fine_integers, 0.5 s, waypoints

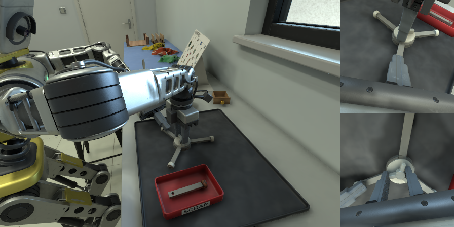R 435 -324 39, 0 0 -100, -4 -100 0, 31. L 424 -240 33, 18 -83 -52, -98 -21 0, 0. Base. Camera 179 -692 414, 43 73 -53, 85 -53 -4
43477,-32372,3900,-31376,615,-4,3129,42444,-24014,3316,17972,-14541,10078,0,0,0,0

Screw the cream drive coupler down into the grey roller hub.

43824,-32550,3795,-29696,10116,-35,0,42357,-23948,2273,18183,-14658,9851,0,1,-4,-1
